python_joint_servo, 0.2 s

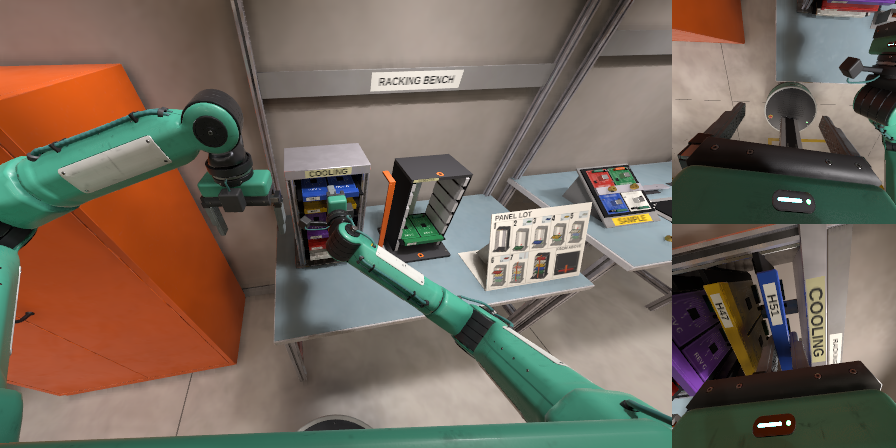R joints 40 15 -54 105 -31 -59 -28, 707 -2 1132, 99 14 -1, 1 0 100, 18. L joints 94 42 -74 118 102 -105 78, 476 160 1210, 0 0 -100, 0 -100 0, 110. Torso joints 733. Base. Camera 140 -1 1529, 73 -2 -68, -3 -100 0
right.servo_j([0.703, 0.257, -0.946, 1.826, -0.533, -1.033, -0.487])
right.gripper.move(0.018)
left.servo_j([1.639, 0.735, -1.284, 2.065, 1.778, -1.837, 1.367])
left.gripper.move(0.110)
torso.move(0.733)
base.move(0.000, 0.000, 0.000)

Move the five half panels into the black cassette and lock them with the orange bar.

right.servo_j([0.636, 0.290, -0.957, 1.962, -0.568, -1.091, -0.504])
right.gripper.move(0.000)
left.servo_j([1.640, 0.735, -1.283, 2.066, 1.778, -1.837, 1.368])
